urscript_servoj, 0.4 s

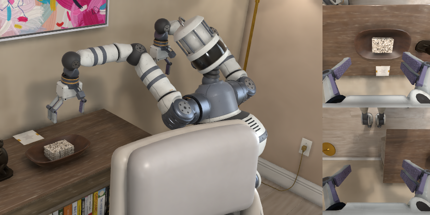R joints 155 6 91 83 129 99 -100, 342 31 249, 0 0 -100, 0 100 0, 120. L joints 152 -4 -83 90 60 -86 -83, 369 496 177, 11 1 -99, 1 100 1, 120. Torso joints 357. Camera -832 1334 899, 60 -69 -41, -72 -68 9
servoj([2.7117, 0.1109, 1.5824, 1.4463, 2.2508, 1.7274, -1.7452]) # right
rq_move(0) # right
servoj([2.6524, -0.0644, -1.4542, 1.5631, 1.0401, -1.4988, -1.4568]) # left
rq_move(0) # left
set_torso([0.357])

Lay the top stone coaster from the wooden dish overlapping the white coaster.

servoj([2.7144, 0.1104, 1.5839, 1.4444, 2.2521, 1.7303, -1.7452]) # right
servoj([2.5519, 0.0247, -1.3136, 1.6729, 1.2681, -1.2607, -1.6251]) # left
